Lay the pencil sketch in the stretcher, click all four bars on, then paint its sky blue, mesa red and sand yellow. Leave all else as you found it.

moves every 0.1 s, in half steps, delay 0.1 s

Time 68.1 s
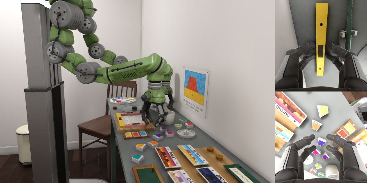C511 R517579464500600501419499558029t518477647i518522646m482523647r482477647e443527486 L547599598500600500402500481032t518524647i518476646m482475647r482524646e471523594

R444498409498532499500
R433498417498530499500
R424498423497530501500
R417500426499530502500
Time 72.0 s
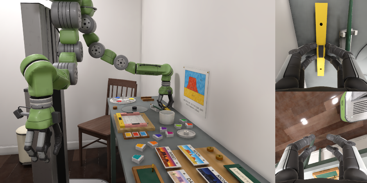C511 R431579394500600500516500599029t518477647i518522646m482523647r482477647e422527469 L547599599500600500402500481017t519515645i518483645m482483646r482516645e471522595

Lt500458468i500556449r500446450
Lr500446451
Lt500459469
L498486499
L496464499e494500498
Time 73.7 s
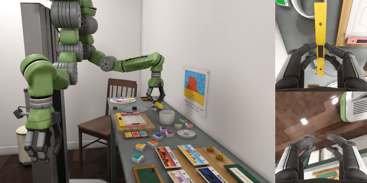C511 R430579393500600500516500599029t518477647i518522646m482523647r482477647e422527469 L526579558500600501402500481016t519514644i518482645m482483646r482515644e453524581

L450502411
L451506413t499459470i500556448m500557446r500446452
L454518423e483510477
L462532435498500499500
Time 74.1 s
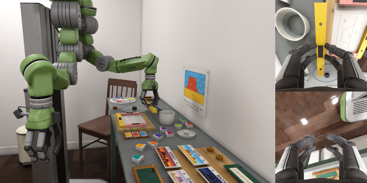C511 R431579393500600500516500599029t518477647i518522646m482523647r482477647e422527469 L516580539500600501402500480016t518514644i518482645m482483646r482515644e448523576

L471540451
L480540467
L489532483
hold
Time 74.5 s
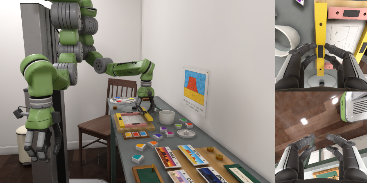C511 R431579393500600500516500599029t518477647i518522646m482523647r482477647e422528469 L511588529500600501402500480016t518515645i518482645m482483646r482515644e447526572

L497502501
hold
hold
hold
L497498501500502500500
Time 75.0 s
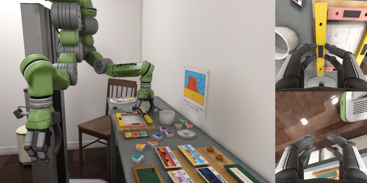C511 R430579393500600500516500599029t518477647i518522646m482523647r482477647e422528469 L510589529500600500402500480016t518515645i518482645m482483646r482515644e446527572

hold
L496502500500502500500
L497508501
L497514503
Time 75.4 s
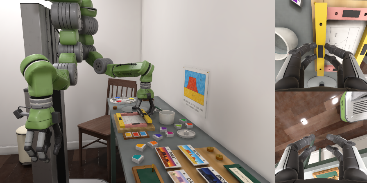C511 R431579393500600500516500599029t518477647i518522646m482523647r482477647e422528469 L510590529500600500402500481016t518515645i518482645m482483646r482515644e446527572

L499518502
L497522501
L497522501
L497524501
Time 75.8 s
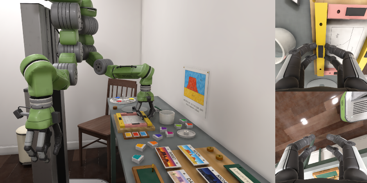C511 R430579393500600500516500599029t518477647i518522646m482523647r482477647e422528469 L510594529500600501402500481016t518515645i518483645m482483646r482515644e446528572

L497526501
L497526503t501457468i500555452m500556448r500446451
hold
L497516501
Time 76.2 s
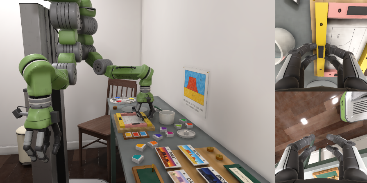C511 R430579394500600500516500599029t518477647i518522646m482523647r482477647e422528469 L510595529501600500402501481016t518515644i518483644m482484645r482516644e446528572

L497506501
L497500501
L497494501
hold
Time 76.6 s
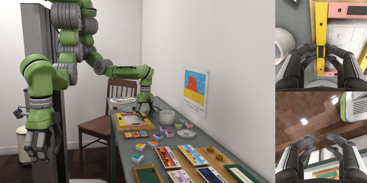C511 R431579393500600500516500599029t518477647i518522646m482523647r482477647e422528469 L510595529500600501402500481016t519515644i518483644m482484645r482516644e446528572

hold
hold
hold
L497498501
hold
hold
L497498501500500500500
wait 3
